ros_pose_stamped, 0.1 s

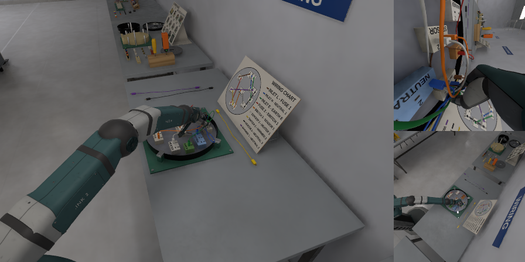R 811 -382 79, 23 -68 -69, 95 31 1, 2, tips 16 35 124, 16 58 125, 7 46 62. Base. Camera -69 -353 766, 76 2 -65, 2 -100 0
pose: {position: {x: 0.8108, y: -0.3819, z: 0.0788}, orientation: {x: 0.542, y: 0.744, z: -0.227, w: 0.319}}
gripper: {position: 0.0021}
thumb: {thumb_x: 0.0158, thumb_y: 0.0346, thumb_z: 0.1245}
index: {index_x: 0.0159, index_y: 0.0577, index_z: 0.1251}
middle: {middle_x: 0.0066, middle_y: 0.0456, middle_z: 0.0624}
base: {forward: 0.0000, left: 0.0000, turn_left: 0.000}

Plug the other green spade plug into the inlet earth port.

pose: {position: {x: 0.8108, y: -0.3819, z: 0.0767}, orientation: {x: 0.542, y: 0.744, z: -0.226, w: 0.319}}
gripper: {position: 0.0000}
thumb: {thumb_x: 0.0162, thumb_y: 0.0445, thumb_z: 0.1216}
index: {index_x: 0.0170, index_y: 0.0496, index_z: 0.1225}
middle: {middle_x: 0.0066, middle_y: 0.0456, middle_z: 0.0623}
base: {forward: 0.0000, left: 0.0000, turn_left: -0.001}
